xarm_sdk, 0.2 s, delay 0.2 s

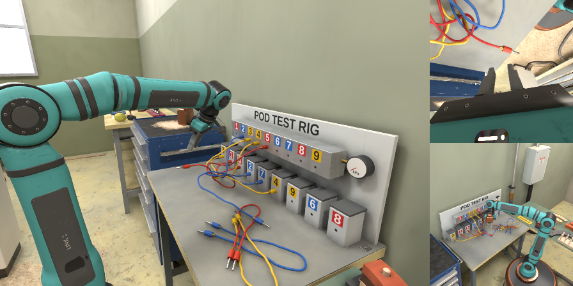R 516 91 208, -17 45 -88, -94 -35 0, 27. Camera -61 -607 479, 68 68 -28, 70 -71 -2
arm.set_servo_cartesian([515.9, 91.5, 207.7, 179.9, 28.4, -69.7])
arm.set_gripper_position(211)

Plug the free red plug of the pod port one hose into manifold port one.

arm.set_servo_cartesian([513.2, 97.9, 201.2, 179.7, 26.7, -50.5])
